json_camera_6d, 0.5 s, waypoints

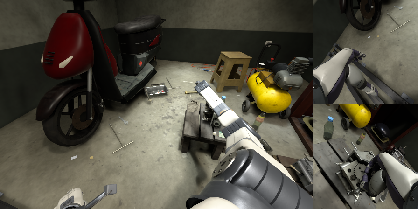R 373 34 881, 7 77 63, 99 -15 8, 0, tips 18 35 106, 19 55 108, 6 45 64, -10 42 57, -22 41 51. L -238 351 435, 0 81 59, 69 43 -58, 96, tips 15 12 123, 21 -106 124, 4 -106 125, -13 -107 122, -28 -104 102. Base. Camera 887, 0 -81 -59
{"right": {"position": [0.373, 0.034, 0.881], "rotation": [-0.155, -0.615, 0.773, 0.986, -0.149, 0.079], "gripper": 0.000, "thumb": [0.018, 0.035, 0.106], "index": [0.019, 0.055, 0.108], "middle": [0.006, 0.045, 0.064], "ring": [-0.010, 0.042, 0.057], "little": [-0.022, 0.041, 0.051]}, "left": {"position": [-0.238, 0.351, 0.435], "rotation": [0.720, -0.411, 0.560, 0.694, 0.426, -0.580], "gripper": 0.096, "thumb": [0.015, 0.012, 0.123], "index": [0.021, -0.106, 0.124], "middle": [0.004, -0.106, 0.125], "ring": [-0.013, -0.107, 0.122], "little": [-0.028, -0.104, 0.102]}, "base": [0.000, 0.000, 0.000]}

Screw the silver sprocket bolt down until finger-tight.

{"right": {"position": [0.374, 0.032, 0.884], "rotation": [-0.891, -0.233, 0.390, 0.449, -0.588, 0.673], "gripper": 0.006, "thumb": [0.018, 0.030, 0.106], "index": [0.019, 0.058, 0.108], "middle": [0.006, 0.045, 0.064], "ring": [-0.010, 0.041, 0.058], "little": [-0.021, 0.041, 0.052]}, "left": {"position": [-0.238, 0.350, 0.435], "rotation": [0.720, -0.410, 0.560, 0.694, 0.426, -0.580], "gripper": 0.096, "thumb": [0.015, 0.012, 0.123], "index": [0.021, -0.106, 0.124], "middle": [0.004, -0.106, 0.125], "ring": [-0.013, -0.107, 0.122], "little": [-0.028, -0.104, 0.102]}, "base": [0.000, 0.000, 0.000]}
